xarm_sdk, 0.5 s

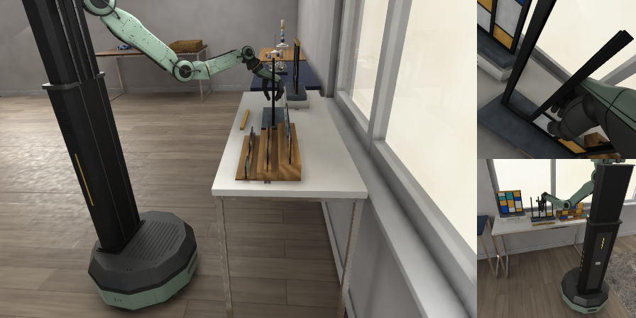R 667 464 933, 4 0 -100, 99 17 4, 20, tips 19 36 149, 27 76 150, 6 76 150, -16 76 145. Base. Camera 876 -1089 1381, -23 86 -46, 97 23 -5
arm.set_servo_cartesian([667.0, 463.6, 933.4, 177.6, 0.4, 99.6])
arm.set_gripper_position(149)
arm.move_thumb(19.2, 36.3, 148.8)
arm.move_index(27.3, 75.6, 150.1)
arm.move_middle(5.6, 75.5, 149.7)
arm.move_ring(-16.1, 76.2, 145.4)
base.move(0.0, 0.0, 0.0)

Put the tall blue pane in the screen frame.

arm.set_servo_cartesian([599.0, 446.5, 966.4, 177.5, 0.2, 99.6])
arm.set_gripper_position(151)
arm.move_thumb(19.1, 36.4, 148.8)
arm.move_index(27.2, 75.6, 150.0)
arm.move_middle(5.7, 75.6, 149.6)
arm.move_ring(-16.0, 76.1, 145.4)
